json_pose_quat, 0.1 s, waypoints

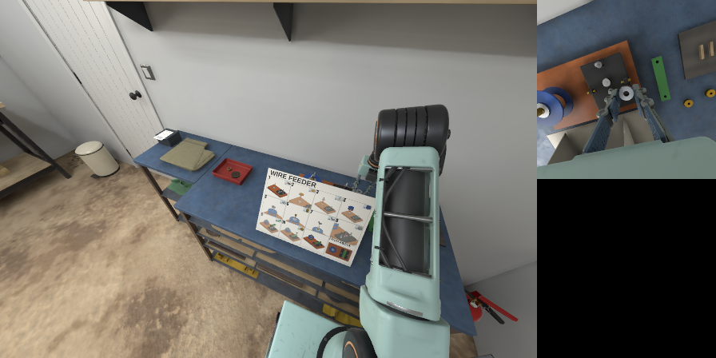R 652 -23 920, 11 -1 -99, -8 -100 0, 29. Base. Camera -5 165 1543, 65 26 -71, 37 -93 0
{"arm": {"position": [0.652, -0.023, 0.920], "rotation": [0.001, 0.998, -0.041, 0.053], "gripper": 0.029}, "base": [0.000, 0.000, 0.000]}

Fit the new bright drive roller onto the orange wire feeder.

{"arm": {"position": [0.652, 0.023, 0.903], "rotation": [0.000, 0.998, -0.038, 0.051], "gripper": 0.000}, "base": [0.000, 0.000, 0.001]}
